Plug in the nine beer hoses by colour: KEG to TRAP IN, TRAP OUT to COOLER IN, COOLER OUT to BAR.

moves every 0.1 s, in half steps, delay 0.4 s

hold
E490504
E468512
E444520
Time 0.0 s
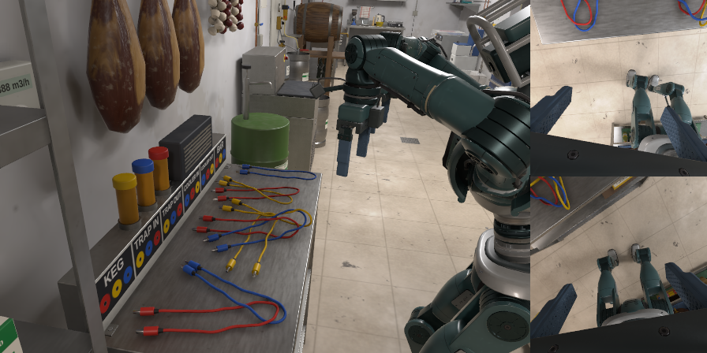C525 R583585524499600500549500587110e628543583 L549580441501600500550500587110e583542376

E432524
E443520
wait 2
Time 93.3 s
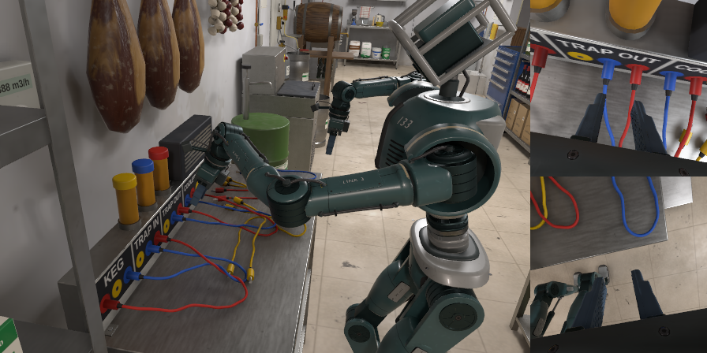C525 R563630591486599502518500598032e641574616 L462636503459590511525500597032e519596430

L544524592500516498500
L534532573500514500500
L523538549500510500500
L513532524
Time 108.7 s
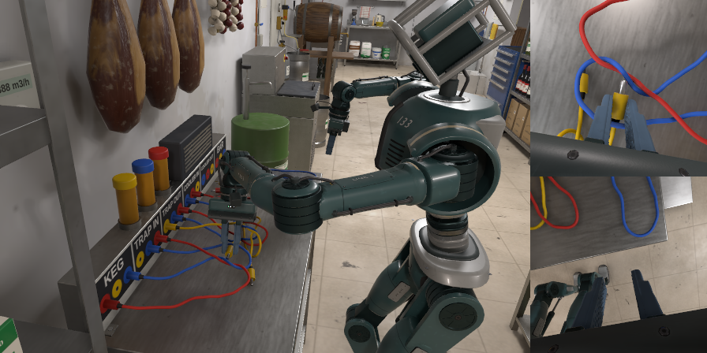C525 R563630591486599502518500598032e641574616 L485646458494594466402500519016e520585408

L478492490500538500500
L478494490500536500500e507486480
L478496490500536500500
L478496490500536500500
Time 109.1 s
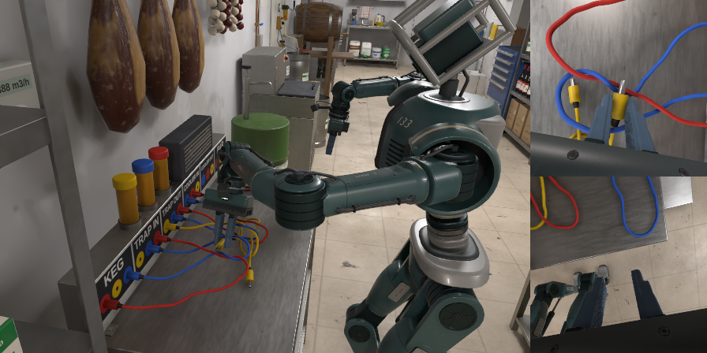C525 R563630591486599502518500598032e641574616 L480641456485594469411500545016e521583405

L478496490500536500500
L478498490500538500500
L478498490500538500500
L480498490500536500500
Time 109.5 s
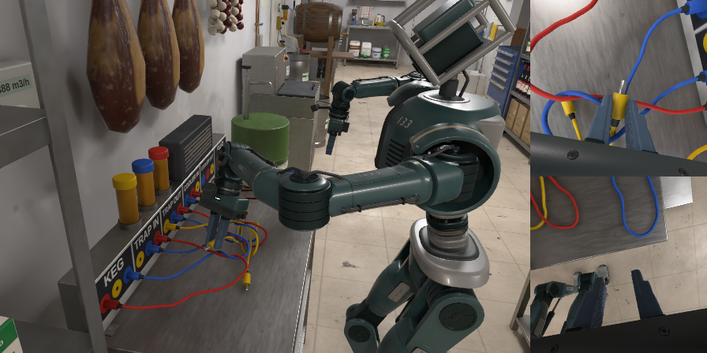C525 R563630591486599502518500598032e641574616 L475640453476594474426500567016e523581401

L478498490500536500500
L478500490500538500500
L476502490500538500500e510494480
L476502490500536500500
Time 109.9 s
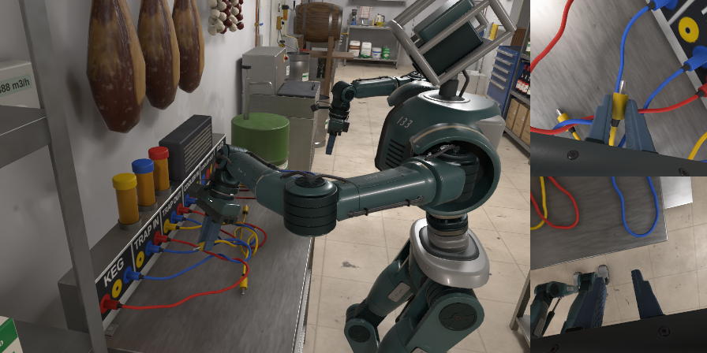C525 R563630591486599502518500598032e641574616 L471640451470593480445500584016e524580397

L476500490500536500500
L476502492500538500500
L474504491500538500500
L470508491500536502500
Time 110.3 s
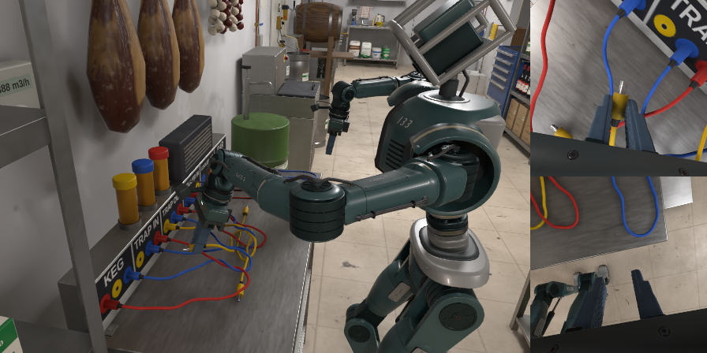C525 R563630591486599502518500598032e641574616 L466640449465593489471500596016e526580393

L466514494502536502500
L462520495500534500500
L455532500500522500500
L452540507500510500500
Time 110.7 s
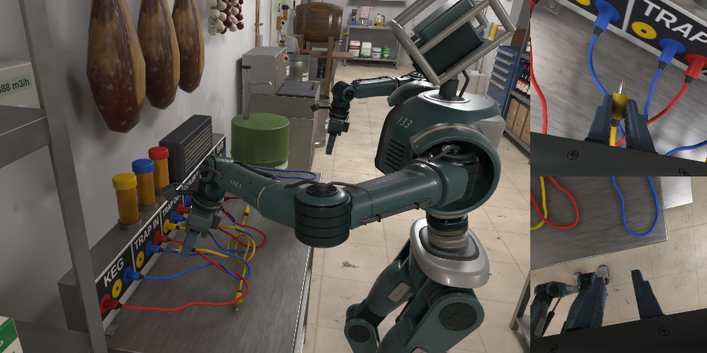C525 R563630591486599502518500598032e641574616 L459641447463593500502500600016e528581390

L459532508e484510534
L469518506
L482506503
L494502501
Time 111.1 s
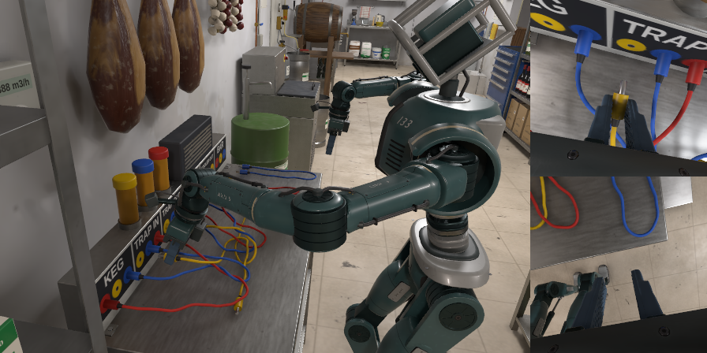C525 R563630591486599502518500598032e641574616 L451647447464593507518500598016e527583392

hold
hold
L494498501
L486498501
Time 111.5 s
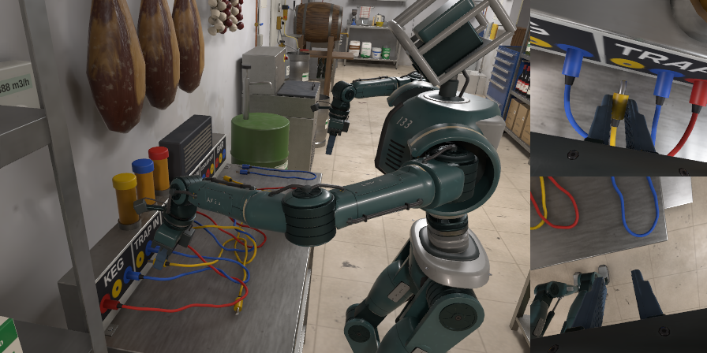C525 R563630591486599502518500598032e641574616 L446651448464593507519500598016e524585398

L484498503500502500500
L484498503
L486498503
L488498502
L488500502
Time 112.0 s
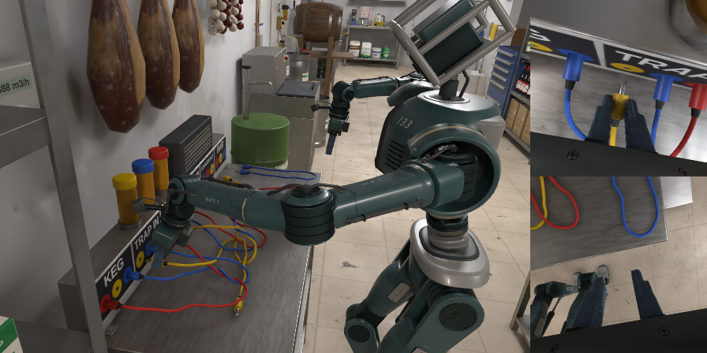C525 R563630591486599502518500598032e641574616 L444650448464593507519500598016e524586399

L488500502
L490500500500500502500
L490498502
hold
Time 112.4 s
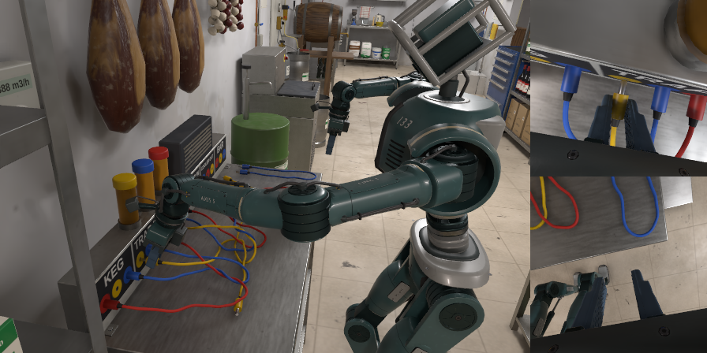C525 R563630591486599502518500598032e641574616 L441650448464593507519500598016e523586402

hold
L484500503
L478500504
L476500504
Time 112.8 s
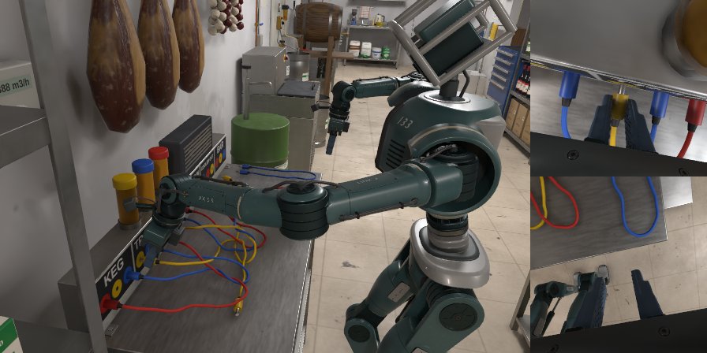C525 R563630591486599502518500598032e641574616 L440650449464593507519500598016e522586404

L478502504501500506500
hold
hold
L476502502
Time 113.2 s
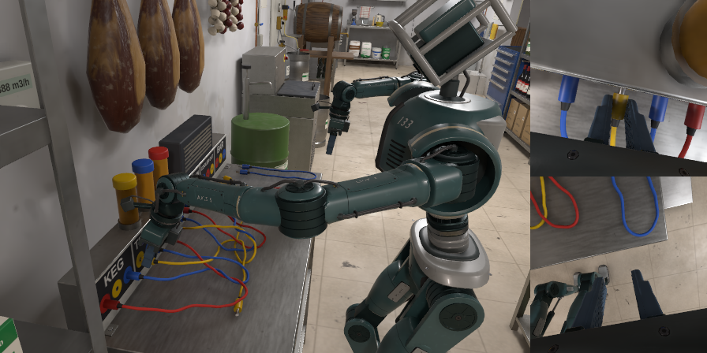C525 R563630591486599502518500598032e641574616 L439650449465593507519500598016e521587406

L474502505
L471502506
L465502507501500508500
L463502507
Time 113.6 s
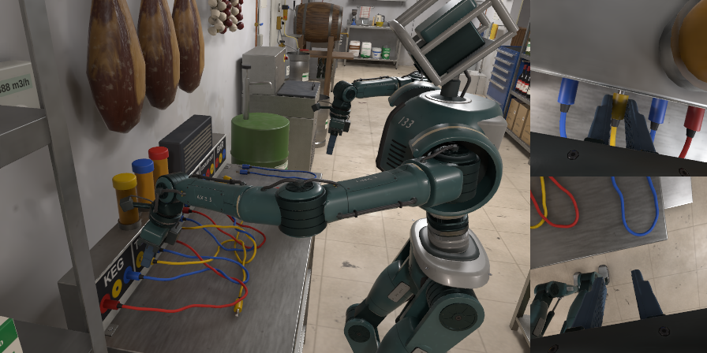C525 R564630591486599502518500598032e641574616 L439650449464593507519500598016e521587406

L467502506
hold
L469502506
L478502504
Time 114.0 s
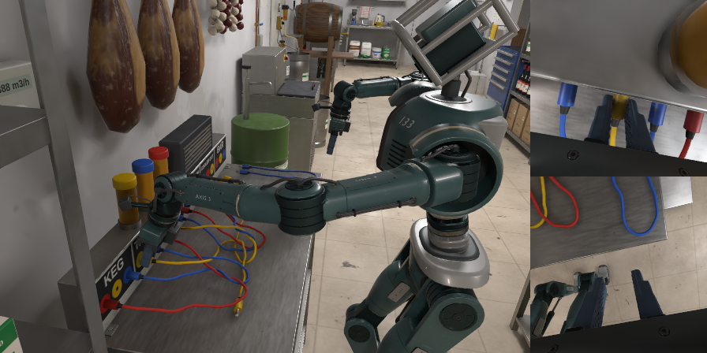C525 R564630591485599502518500598032e641574616 L437650449465594506519500598016e520587409

L486500503503500506500
L492500501501500504500
L496500501
L498500500500500502500
